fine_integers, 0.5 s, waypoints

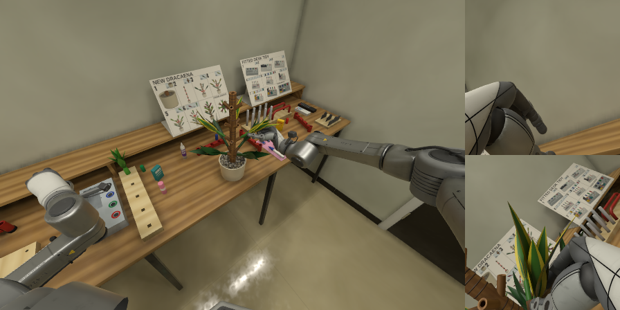R 744 79 268, 0 99 -14, 100 0 -2, 0, tips 17 39 134, 18 59 135, 7 48 68, -11 47 60. L 353 638 261, 34 64 -68, -15 -68 -72, 14, tips 15 -29 134, 17 -72 135, 7 -47 80, -11 -44 71. Base. Camera 135 20 713, 71 16 -69, 22 -98 0
74418,7905,26810,-13182,-12935,-11254,0,1665,3885,13379,1774,5918,13514,699,4839,6814,-1079,4704,6026,35305,63774,26065,-23220,3533,-3365,1439,1501,-2877,13381,1671,-7218,13516,674,-4654,8007,-1061,-4368,7093,0,0,0

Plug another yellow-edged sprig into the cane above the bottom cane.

74271,8413,26479,-13183,-12938,-11264,0,1615,4885,13079,1900,4949,13178,695,4834,6794,-1078,4709,6024,35304,63765,26074,-23204,3534,-3361,1414,1515,-2866,13381,1699,-7204,13534,663,-4668,8032,-1058,-4302,7045,4,-13,-6
